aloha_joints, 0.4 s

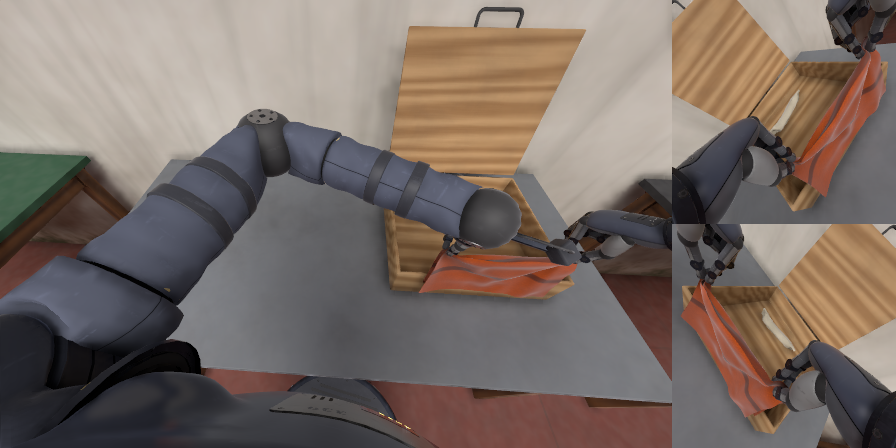R joints 73 84 -75 106 99 -53 -18, 492 -378 1015, 0 0 -100, 80 60 0, 0, tips 15 36 125, 25 49 125, 6 49 125, -11 43 56, -22 42 51. L joints 89 -1 -93 102 52 -87 92, 447 -146 1013, 0 0 -100, -97 23 0, 0, tips 15 -37 125, 24 -48 125, 3 -46 125, -10 -43 56, -22 -42 51. Torso joints 731. Base. Head 15 52. Camera 124 19 1435, 59 16 -79, 26 -97 0
[1.562, -0.020, -1.631, 1.780, 0.905, -1.522, 1.599, 0.00, 0.015, -0.037, 0.125, 0.024, -0.048, 0.125, 0.003, -0.046, 0.125, -0.010, -0.043, 0.056, -0.022, -0.042, 0.051, 1.266, 1.468, -1.306, 1.858, 1.724, -0.923, -0.322, 0.00, 0.015, 0.036, 0.125, 0.025, 0.049, 0.125, 0.006, 0.049, 0.125, -0.011, 0.043, 0.056, -0.022, 0.042, 0.051, 0.731, 0.000, 0.000, 0.000, 0.260, 0.907]

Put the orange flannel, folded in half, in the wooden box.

[1.475, 0.028, -1.697, 1.632, 0.816, -1.358, 1.491, 0.01, 0.017, -0.057, 0.117, 0.021, -0.039, 0.121, 0.005, -0.039, 0.121, -0.011, -0.043, 0.056, -0.021, -0.041, 0.051, 1.196, 1.269, -1.324, 1.656, 1.661, -0.850, -0.350, 0.00, 0.017, 0.055, 0.118, 0.021, 0.039, 0.121, 0.005, 0.041, 0.121, -0.011, 0.044, 0.056, -0.021, 0.042, 0.051, 0.732, 0.000, 0.000, -0.001, 0.259, 0.905]
